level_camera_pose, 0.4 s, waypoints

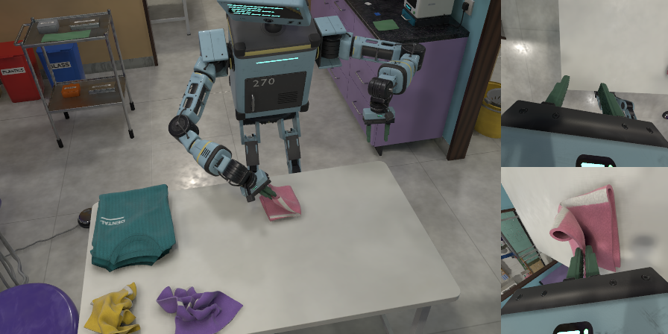R 22 1314 1356, 64 75 16, -73 66 -18, 6. L 438 1166 1499, 3 99 -17, -100 3 1, 55. Base. Camera 2172, -3 65 76, 100 5 0
R506829589564575516427566482006 L609791625503599483400503501055 B500500500

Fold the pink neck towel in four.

R500834588571568518434574484007
